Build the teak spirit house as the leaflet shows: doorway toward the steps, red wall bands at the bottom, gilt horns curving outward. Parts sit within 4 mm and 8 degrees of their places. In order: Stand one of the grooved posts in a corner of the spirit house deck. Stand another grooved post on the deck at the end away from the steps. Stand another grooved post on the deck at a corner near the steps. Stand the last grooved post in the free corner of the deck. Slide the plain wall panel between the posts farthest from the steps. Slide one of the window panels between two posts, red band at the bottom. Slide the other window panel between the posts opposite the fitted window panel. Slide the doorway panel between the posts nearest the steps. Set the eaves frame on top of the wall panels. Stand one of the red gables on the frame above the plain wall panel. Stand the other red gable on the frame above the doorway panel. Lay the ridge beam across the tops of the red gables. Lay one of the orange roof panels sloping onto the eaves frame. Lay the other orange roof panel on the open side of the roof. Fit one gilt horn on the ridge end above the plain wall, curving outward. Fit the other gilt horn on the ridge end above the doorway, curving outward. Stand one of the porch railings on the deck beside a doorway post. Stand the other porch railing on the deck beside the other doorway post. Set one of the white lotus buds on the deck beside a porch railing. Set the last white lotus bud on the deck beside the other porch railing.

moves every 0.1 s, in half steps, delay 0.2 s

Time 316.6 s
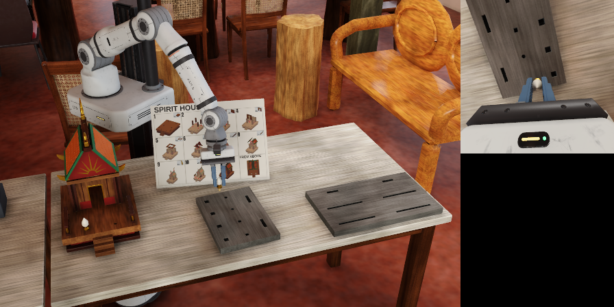C531 R481752614502597475400500492018e433627672

R426476465500538500500
R425478463501538502500
R425476463501538502500
R428478464500540500500
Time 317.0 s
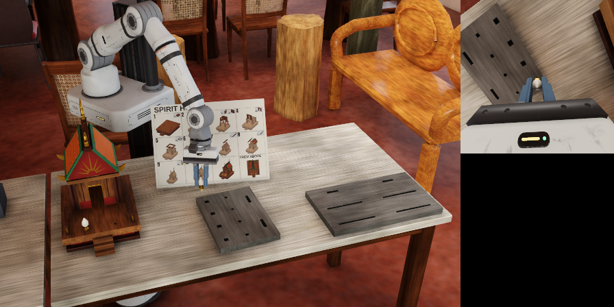C531 R466747606495597476402500520018e425622668

R426478465500540500500
R426478465500538500500
R428478464500538500500
R428478464500540500500
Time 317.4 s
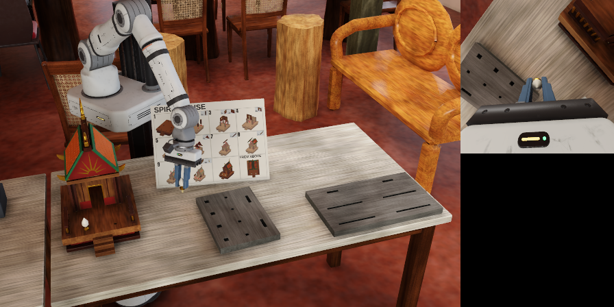C531 R449742598488597479414500550018e418619664

R428476464500540500500
R426476465500538500500
R427478467501538502500
R429480466501538502500
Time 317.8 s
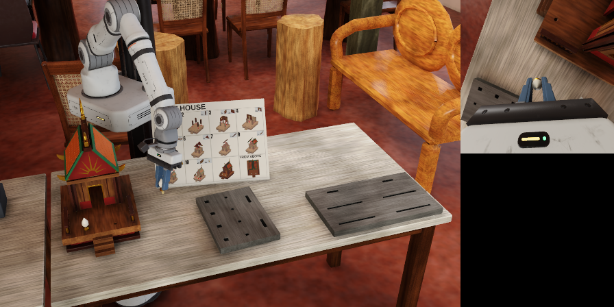C531 R435738591484597483429500570018e410617660

R432486466500538500500
R433496468500538500500
R435506469498540501500
R441522471498540501500
